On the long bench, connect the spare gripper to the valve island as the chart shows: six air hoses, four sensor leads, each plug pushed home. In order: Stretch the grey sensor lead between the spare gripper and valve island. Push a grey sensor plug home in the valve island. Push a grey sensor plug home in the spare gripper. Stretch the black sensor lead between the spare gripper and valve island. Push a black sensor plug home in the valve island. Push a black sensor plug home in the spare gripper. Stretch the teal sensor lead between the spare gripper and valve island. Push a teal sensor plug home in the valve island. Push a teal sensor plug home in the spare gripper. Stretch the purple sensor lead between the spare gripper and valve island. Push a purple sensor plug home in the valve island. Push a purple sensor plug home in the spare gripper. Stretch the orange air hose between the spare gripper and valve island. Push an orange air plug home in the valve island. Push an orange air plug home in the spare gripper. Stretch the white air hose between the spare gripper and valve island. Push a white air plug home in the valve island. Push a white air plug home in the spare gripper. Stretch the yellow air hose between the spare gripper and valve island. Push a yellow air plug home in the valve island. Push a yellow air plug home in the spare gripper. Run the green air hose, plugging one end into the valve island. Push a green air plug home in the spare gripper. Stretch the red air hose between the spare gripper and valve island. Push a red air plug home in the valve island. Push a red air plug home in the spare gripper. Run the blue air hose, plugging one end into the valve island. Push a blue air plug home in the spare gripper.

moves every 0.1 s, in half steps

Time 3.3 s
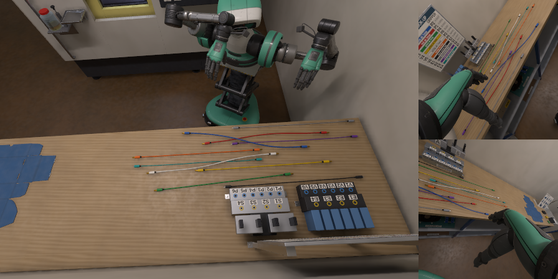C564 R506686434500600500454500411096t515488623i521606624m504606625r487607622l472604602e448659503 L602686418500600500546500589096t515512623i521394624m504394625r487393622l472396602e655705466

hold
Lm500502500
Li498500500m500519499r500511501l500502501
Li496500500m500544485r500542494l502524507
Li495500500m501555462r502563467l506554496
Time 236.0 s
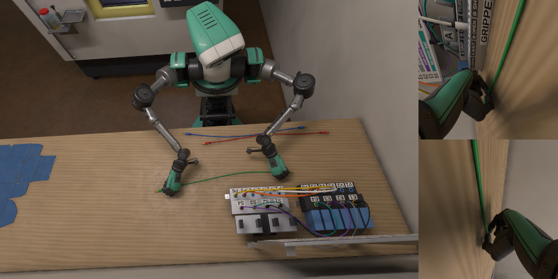C564 R436751300426564480527500404000t518538606i519553608m507544570r490540562l479539556e413689394 L583752320568573495506501600000t518461606i519447608m506457571r490460563l479460556e607693409

R510466509504506468500m500500497r500500497l500500498 L489470509502498530500m500500497l501499498
R514450513505510455500t502521486i505480485m500500497l500500498 L484452513500496541500t503479486i505520485m500500497r500500497l500500498
R516446517505510450500t502517489i504483488m500500497r500501497l500501498 L483446516499494544500t502483489i504516488m500500497l500500498
R518450521507510451500t501512493i503487492m500500497l500501498 L479448513499494544500t501487493i503513492m500500497r500499497l500500498
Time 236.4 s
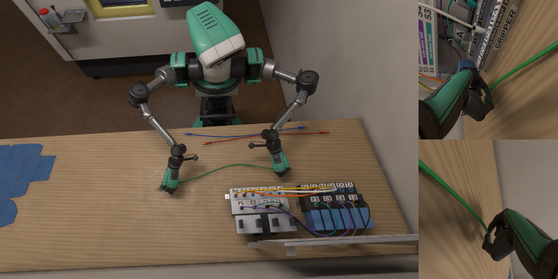C564 R439744303445582485521497402000t518538606i519553608m507544566r490540558l479540553e407686398 L579745323548588497504501600000t518461606i519447608m506457567r490460559l479460554e612692415

R521450524507510451500t500510494i502489493m500500497r500501498l500501498 L476450510499494544500t501490494i502511493m500500497r500499497l500499498
R527452528507510451500m500501498r499501498 L472450505499496544500m500500497l500499498
R529452533507510451500t501512493i503488492l500501499 L469450504499496544500i502511493m500499498r499499499e513494516
R533452536507510451500t501514491i502485490m500501499r499502499 L468452503499494544500t500489494m500499498l500499499e510494513
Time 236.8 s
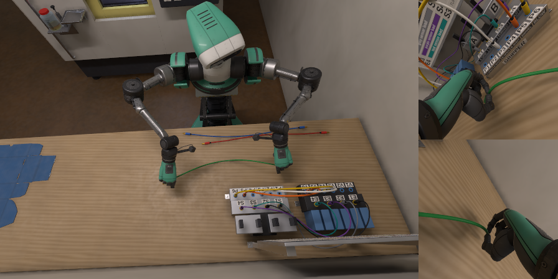C564 R445735309475597493513496401000t519537606i520553608m507544563r490541556l478541551e401686404 L573736324519598498500502600000t519462607i520447609m506456564r490459557l478459551e615692419

R533454536507510451500t501516490i503484489 L466452502499494544500m500499499r500498499e508498509
R536458534506510454500t502518488i504482487l500501500 L468456501500496541500e508502509
R543462534505510456500t502520486i505480485 L474458500499496539500e508504509
R552464530505510461500t502519488i504482487 L481460502500496535500e511504511
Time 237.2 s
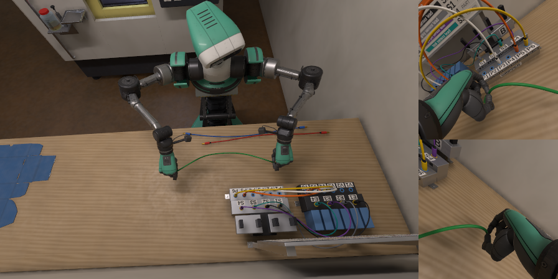C564 R454726316508600497505497400000t518538606i519553608m507545562r490543556l478542551e396686408 L565727324490600498496501600000t518462607i520447609m506455563r490457556l478458551e617691421

R561466526505510465500t502517490i504484489 L491464504500494530500e510504513
R572468521503508472500t501514492i503486491l500500499 L501468502498494527500e512504512
R581472517503506477500t500510494i502489493r500501499 L510472502499494522500e509504516
R591476515504506483500 L519478503501496517500e509504516
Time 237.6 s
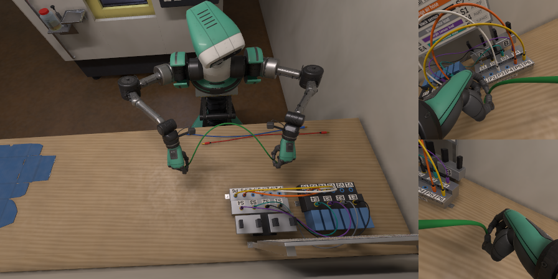C564 R469720321528596499499499400000t518537607i519553608m507545562r490543555l477542550e397685407 L564720325472596497492501600000t518462607i520447609m506455563r490457556l478458551e618692424

R600478510502506488500l501500500 L528480503500496511500
R607480507499506492500t500511494 L534482503499494507500
R611484505499506494500i501489493r500500501 L538482503500494504500
R613484506500506496500e576472463 L540482502500494504500
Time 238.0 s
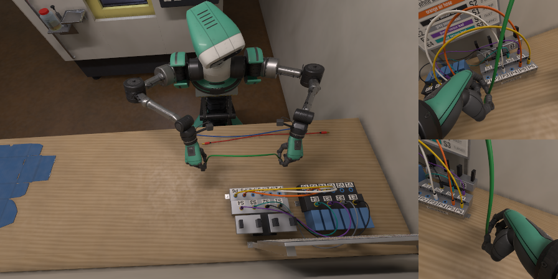C564 R491716322534594498494500400000t519537607i520553608m507545562r490544555l478542550e408681400 L570716325466594496488500599000t518462607i520447609m506455563r490457556l478458551e620693427

R614484503498506496500e580472468 L540484502500494504500
R615482505498506496500e588472471 L543484503500494504500
R613484506498506496500t501512493i503488492 L540484502499494503500
R580488505t500511494i502489493 L528488503
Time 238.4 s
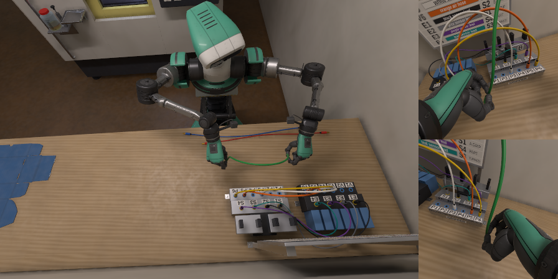C564 R514712323536593497490500400000t519537606i519553608m507545562r490544556l478542550e425675394 L578713325463593494484500599000t518462607i520447609m506455563r490457556l478458551e622694430

R536494502499502498500 L512496502
L500498500
hold
R498500501
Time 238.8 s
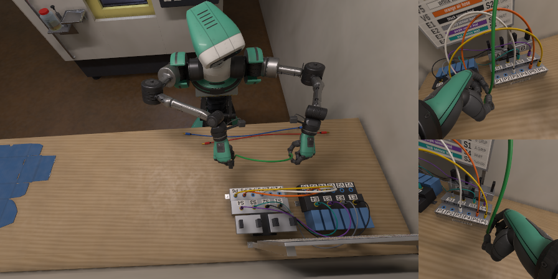C564 R519712323537593496489500401000t519537607i520553608m507545562r490544556l478542550e429675393 L580712325463593493483500599000t518462607i520447609m506455563r490457556l478458551e622694430

hold
hold
R501500502
hold
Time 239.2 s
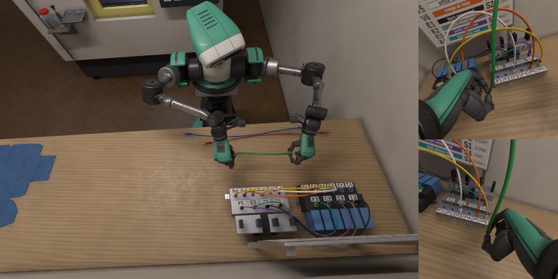C564 R519712323537593496489500401000t519537607i520553608m507545562r490544556l478542550e429675393 L580712325463593493483500599000t518462607i520447609m506455563r490457556l478458551e622694430

hold
hold
hold
B500504500
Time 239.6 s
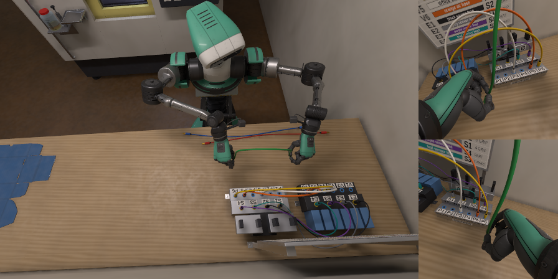C564 R519712324537593496489500401000t519537607i520553608m507545562r490544556l478542550e429675393 L580712325463593493483500599000t518462607i520447609m506455563r490457556l478458551e622694430

B501514499
B501528499
B501541499
R513500501 B501550499
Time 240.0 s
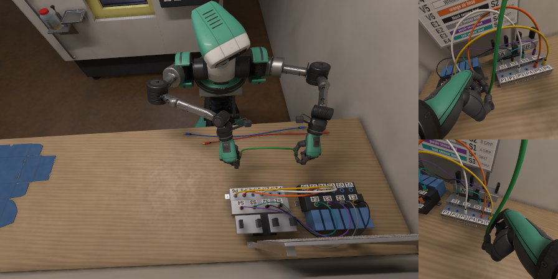C564 R528712323538593496489500401000t519537607i520553608m507545562r490544556l478542550e439675393 L588712325464593494483500599000t518462607i520447609m506455563r490457556l478458551e632694430

B502554498
B502555498
B502552498
B502545499
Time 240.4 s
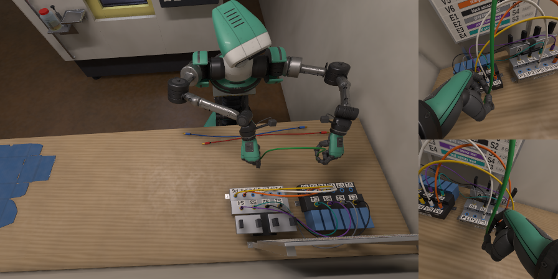C564 R550712323537593496489500401000t519537607i520553608m507545562r490544556l478542550e461675394 L611712325463593494484500599000t518462607i520447609m506455563r490457556l478458551e654694429

B501534499
L494498502500500500500 B500521500
L492496501
hold
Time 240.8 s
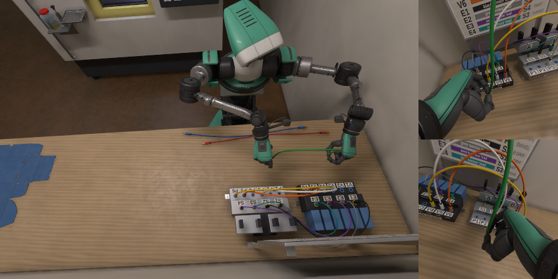C564 R560712324537593496488500401000t519537607i520553608m507545562r490544556l478542550e470675394 L621712325462592494484500599000t518462607i520447609m506455563r490457556l478458551e664694430

hold
hold
hold
hold
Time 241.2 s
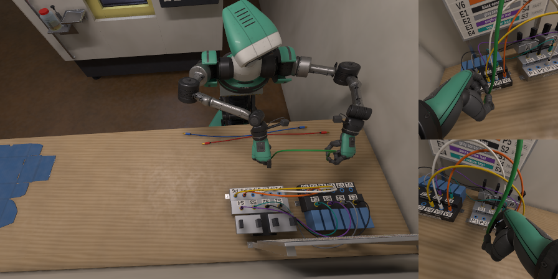C564 R560712323537593496488500401000t519537607i520553608m507545562r490544556l478542550e470675394 L620712325463593494484500599000t518462607i520447609m506455563r490457556l478458551e663694429

hold
hold
hold
hold
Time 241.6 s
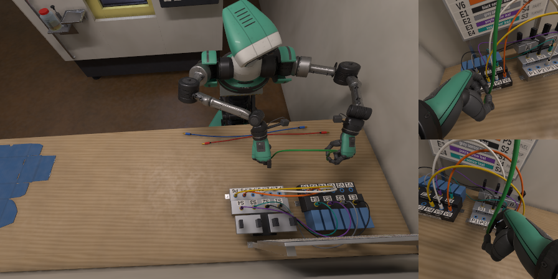C564 R559712323537593496488500401000t519537607i520553608m507545562r490544556l478542550e470675394 L620712325463593494484500599000t518462607i520447609m506455563r490457556l478458551e663694429

hold
hold
hold
hold
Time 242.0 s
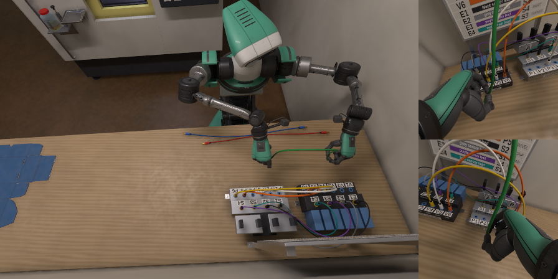C564 R559712323537593496488500401000t519537607i520553608m507545562r490544556l478542550e470675394 L620712325463593494484500599000t518462607i520447609m506455563r490457556l478458551e663694429

R519508498497508493500 L523510466495488509500
R536518498496516484500 L547522432492474517500
R546526496494522481500t500512493i501488492 L558530417490466522500t501488493i502512492
R542524491494524481500t500511494i501489493 L552528419490464522500t501486491i502514490
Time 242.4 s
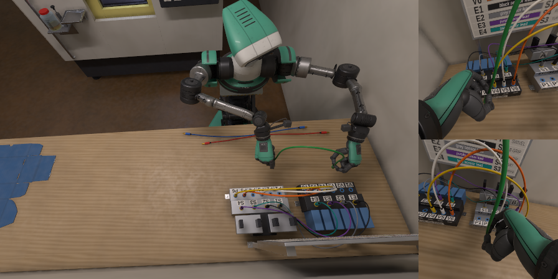C564 R565715323544589490479499402000t519537607i520553608m507545562r490544556l478542550e473676393 L627716314456588484470502595000t518462607i519447609m506455563r490457556l478458551e662695426

R532522489492524482500 L540526431488464523500t502484490i503516489
R522520484493524483500 L528524443487462521500t502482488i504517487
R513522479493526483500 L518524455488460518500t502480487i504519486e495502493
R509522475493528483500 L510522461488460518500t503478485i505520484
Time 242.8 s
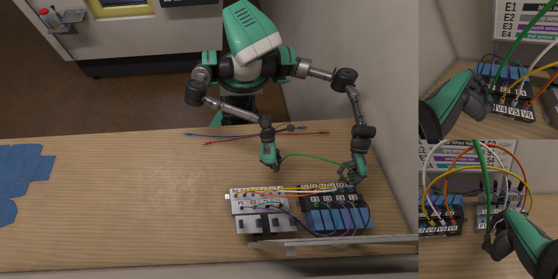C564 R571719319552583478463499407000t519537607i521553608m507545562r490544556l478542550e478678391 L633721301450579466446502584000t518461606i519447608m506455563r490457556l478458551e660697422

R503524472494530485500 L505522465488458518500
R502520473495528487500 L501522471490460517500t502482488i504518487
R501512482496518491500 L499512483492474512500t502486492i503514491m500499499r499499499l500500499
R499504494498508496500 L499504494t501490494i502511493
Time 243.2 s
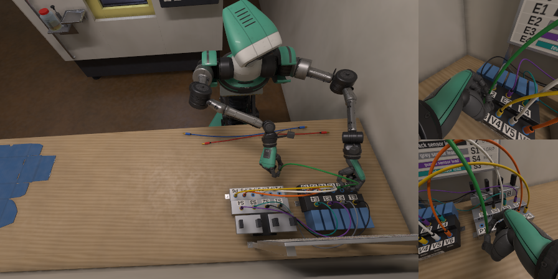C564 R572723313554577466447500415000t519537607i521553608m507545562r490544556l478542550e483680389 L633725294451571449427500568000t518461607i519447609m506455562r490457556l478458551e659698420

hold
hold
Ll500500501
Lm500500501r500500501
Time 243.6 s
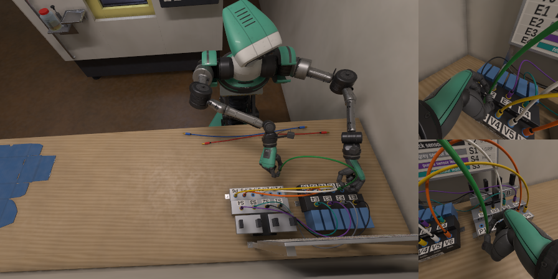C564 R572723313554576465446500416000t519537607i521553608m507545562r490544556l478542550e483680389 L633724294452570448427500568000t518461607i520447609m506454562r490456555l478458550e659698420

hold
Ll501500500
hold
hold
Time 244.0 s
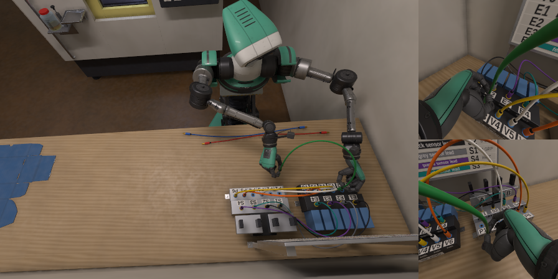C564 R572723313554577465446500416000t519537607i521553608m507545562r490544556l478542550e483680389 L633725294452570448427500568000t518461607i520447609m506454563r490457556l478458551e659698420

L492510501
L486520502
L486524502
L490522502
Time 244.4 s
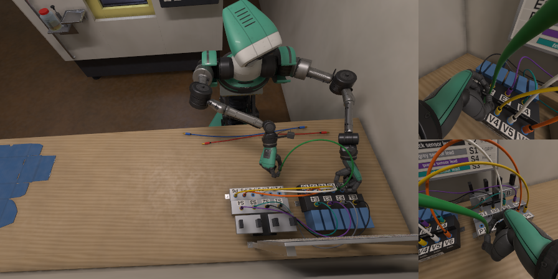C564 R572724313554577465446500416000t519537607i521553608m507545562r490544556l478542550e483680389 L631728294452570448427500568000t518461607i520447609m506454563r490457556l478458551e659699420

L496522502
L501520502
hold
L500508500t500487492i501513491
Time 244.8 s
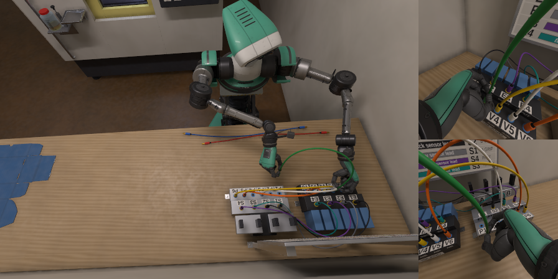C564 R572723313554576465446500416000t519537607i521553608m507545562r490544556l478542550e483680389 L631731294451570448427500568000t519461606i520447609m506454563r490457556l478458551e659700420

Lt501485491i502515490
Lt501483489i502517488
Lt502481488i503518487
Lt503479486i505520485
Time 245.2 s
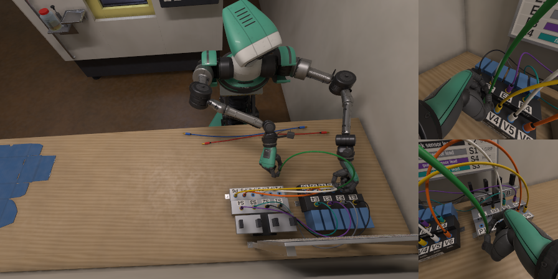C564 R572723313554576465446500416000t519537607i521553608m507545562r490544556l478542550e483680389 L631731294451570448427500568000t518461606i519447608m506454563r490457556l478458551e659700420

L501508502502500499500t503478485i505521484
hold
hold
L504512498
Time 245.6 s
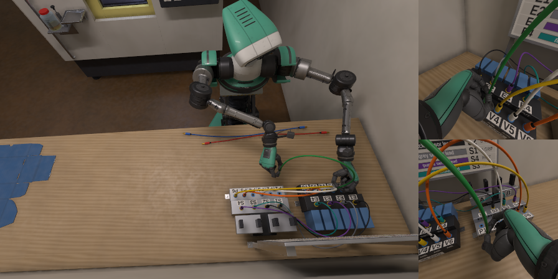C564 R572723313554576465446500416000t519537607i521553608m507545562r490544556l478542550e483680389 L631731294452570448427500568000t518461606i519447608m506454563r490457556l478458551e659700420

L507518497
L505524496
L501526497
L498534496
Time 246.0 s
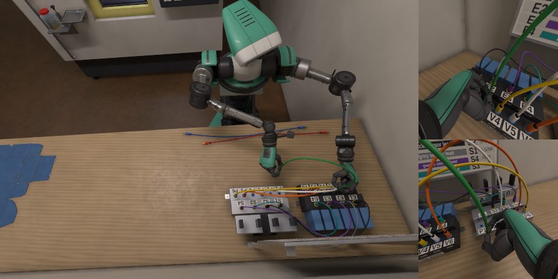C564 R571723314554576465446500416000t519537607i521553608m507545562r490544556l478542550e483680389 L631732294451570447427500568000t518461606i519447608m506454563r490457556l478458551e659701419

L500540496
L500538496
Li505520485
hold
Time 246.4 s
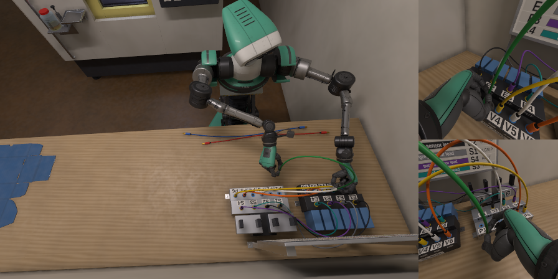C564 R571723314554576465446500416000t519537607i521553608m507545562r490544556l478542550e483680389 L631733294451569447427501568000t518461606i519447608m506454563r490457556l478458551e658702419

hold
R486500488503504501500 L501522497
R471500482503506503500 L502512499t503479486e499494498
R461498480503508503500 L502508499t502486491i503513490m500501503r500501502l501501502
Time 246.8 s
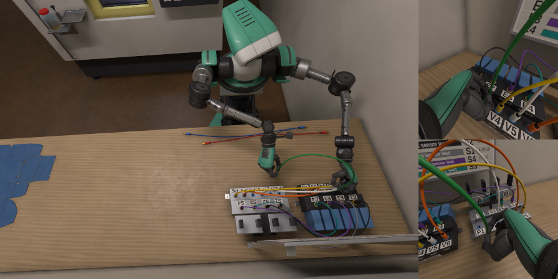C564 R568723312553577465444500417000t519537607i521553608m507545562r490544556l478542550e482680389 L631733294452570448427500568000t518461606i519447608m506454563r490457556l478458551e658701419

R462498482503508503500 L502506499t500499498i500499497r500501503l501503504
R462496483502508504500 Lt499509501i498489500m500502509r500502508l500501505
R461496484502510504500 Lt499511502i498487501m500501505r500502507l501502507
R461496484502510504500 Lt499512503i498488501l500501505
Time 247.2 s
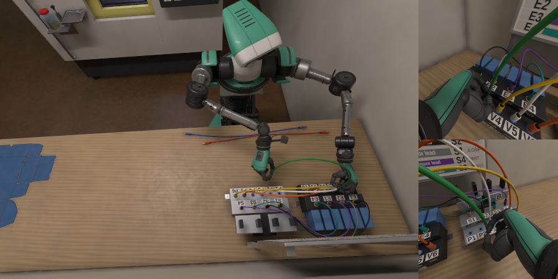C564 R560723309549579463439500421000t519537607i521553608m507545562r490544556l478542550e479680390 L632734294452571448427500568006t518468606i518438607m506457570r490459563l478460556e658701419

R461496484503508503500 Lt500505500i500496500m500500502r500501503l501501503
R461498486503508503500 L502494504t500501500m500500504l500500501
R461498486503508503500 L506488508
R461498486502508504500e492490506 L510476519t500499500i500501500
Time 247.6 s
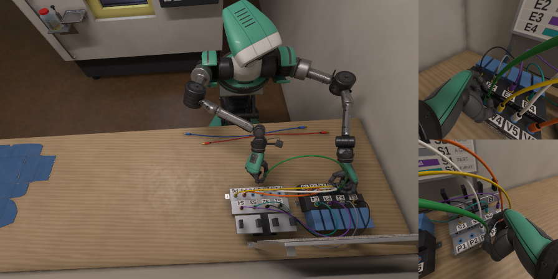C564 R552722305545581462435501424000t519537607i521553608m507545562r490544556l478542550e476680390 L632733294452571448427500568012t517472607i518434607m506457573r490460566l479461559e659701420

R462496483502508504500e495490504 L511466530
R464496483502508504500e493498503 L494464537501504497500
R467498484503508503500 L466472538503508497500
R474504479503508503500 L438484537505510496500
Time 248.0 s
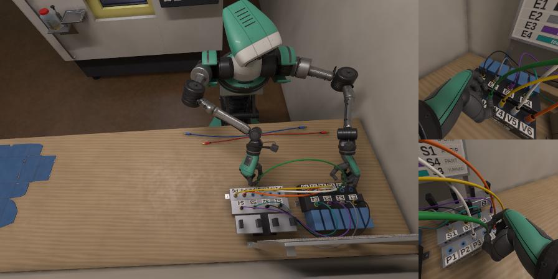C564 R545722302541582461431500428000t519537607i521553609m507545562r490544556l478542550e475679391 L631727301452572450428500570012t517472607i518434608m506456574r490460566l479461559e662699425

R479502472 L422484537505512496500
R487508471 L412490539505514496500e499488503
R495508467500502500500 L411490540505514496500e497486499
R501510467 L409488541505514496500e496486495
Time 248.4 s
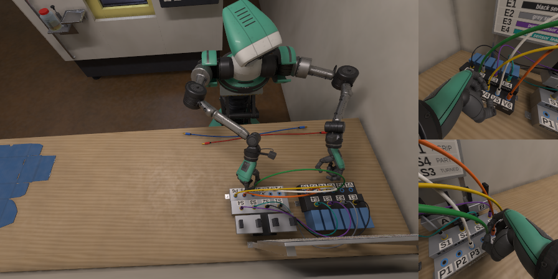C564 R542723296540583460429500430000t519537607i521553609m507545562r490544556l478542550e477680390 L614724309450574456434501575012t517472607i518434608m506456574r490460566l479461559e662697426

R501514467 L418494537505514496500e493494490
R501508478 L448494522e495492493
L480496509502504499500e496494495
L497498503
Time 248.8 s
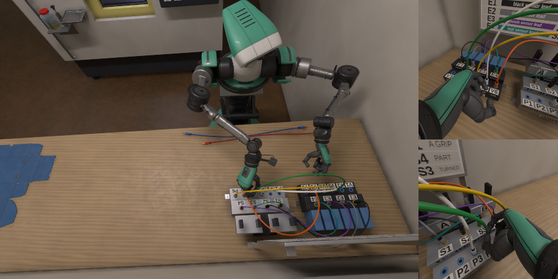C564 R542725291539583460428500430000t519537607i521553609m507545562r490544556l478542550e481683388 L603724315449577461439500579012t517472607i518434608m506456574r490460566l479461559e661696425

hold
hold
R499500498
hold
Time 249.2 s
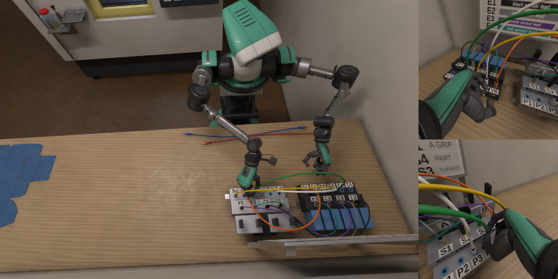C564 R542725291539583460428500430000t519537607i521553609m507545562r490544556l478542550e481683388 L603723315449577461439500580012t517472607i518434608m506456574r490460566l479461559e661696425

hold
hold
L500500500
hold
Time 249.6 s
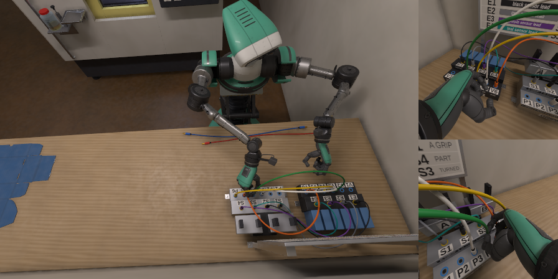C564 R542724291539583460428500430000t519537607i521553609m507545562r490544556l478542550e481683388 L603723315449577461439500580012t517472607i518434608m506456574r490460566l479461559e661696425

R501504502
R505512502
R506518504
R503520503
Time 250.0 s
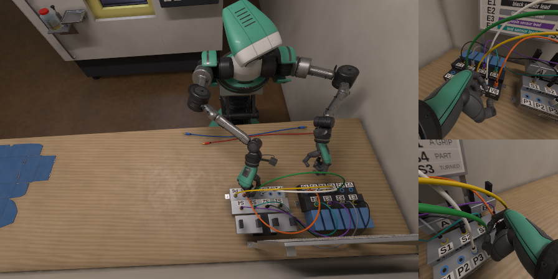C564 R543726291539583460428500430000t519537607i521553609m507545562r490544556l478542550e481684388 L603723315449577461439500580012t517472607i518434608m506456574r490460566l479461559e661696425

R500520500t500512493i501488492
R500520500t500514492i501486491
R500514500t501516490i502484489
R501512502t502518488i504483487
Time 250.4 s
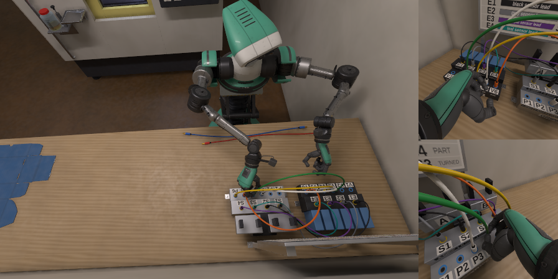C564 R543729291539583459429499430000t519537606i519553608m507545562r490544556l478542550e481685388 L603723315449577461439500580012t517472607i518434608m506456574r490460566l479461559e661696425

Rt502520487i504481486
Rt502522485i504479484
hold
R500508500502500499500
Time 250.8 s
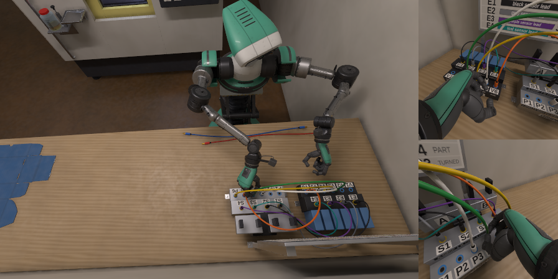C564 R543729291539583459429499430000t519538606i519553608m507545562r490544556l478542550e481685388 L603724315449577461439500580012t517472607i518434608m506456574r490460566l479461559e661696425

R501512497505500502500
R500518496509500507500
R503524497
R503530497
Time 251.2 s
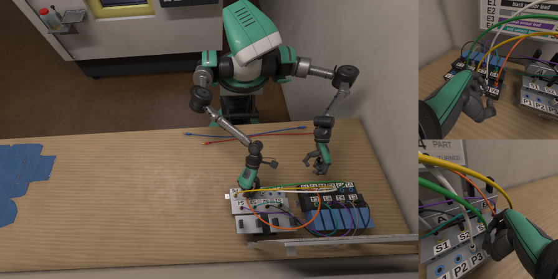C564 R543730291536585462429499430000t519538606i519553608m507545562r490544556l478542550e483686387 L603723315449576461439500580012t517472607i518434608m506456574r490460566l479461559e661696425

R504530498
R501534497
R503538497
R503540497
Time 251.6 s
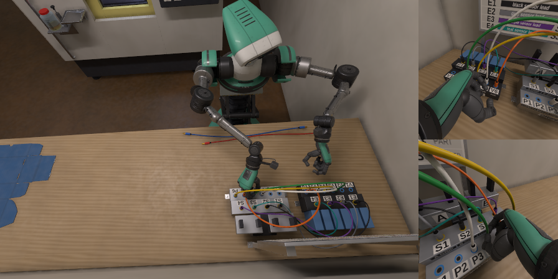C564 R543732290536585461429498430000t519538606i520553608m507545562r490544556l478542550e484687387 L603723316449576461439500580012t517472607i518434608m506456574r490460566l479461559e661696425

Rt502521486
hold
hold
hold
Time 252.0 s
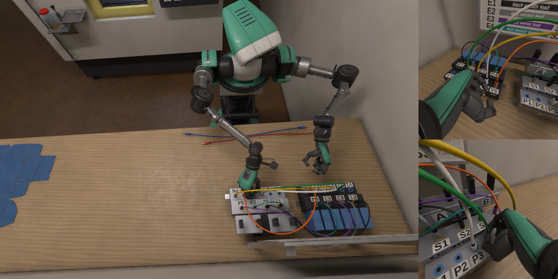C564 R543733291536585462429499430000t519537605i520553607m507545562r490544556l478542550e484687387 L603723316449576461439500580012t517472607i518434608m506456574r490460566l479461559e661696425

Ri504480486
hold
hold
R501516497 L513498505503504492500t500496500i500504500
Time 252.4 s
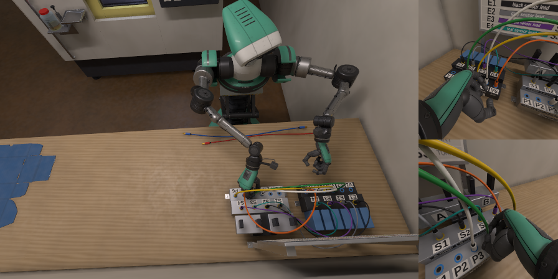C564 R543733291536585462429499430000t519537605i519553607m507545562r490544556l478542550e484687387 L603723316449576461439500580012t517472607i518434608m506456574r490460566l479461559e661696425

R499506498t502521487 L526494515506510484500t500496498i500504498m500500499r500500499
R499502498t501515492i503487491m500500503r500499502l501499502 L533492521508514479500t500499500i500501500m500500501r500499500
Rt500502499i500501498m499500507r500498506l501499503 L531494522508514477500t500499499i500503499m499500500
Rt499492502i499511500m499500508l501498507 L529496522508514477500t501492497i502509497m500500498r500500498l500499498
